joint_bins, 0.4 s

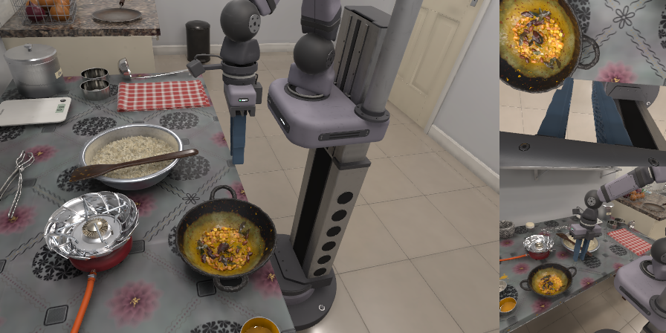R joints -37 5 123 6 49 39, 315 225 177, 0 11 -99, -10 -99 -11, 26. Torso joints 756. Camera 470 797 616, -24 -74 -62, -96 26 7

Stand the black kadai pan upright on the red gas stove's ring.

146 153 141 141 89 101 52 128
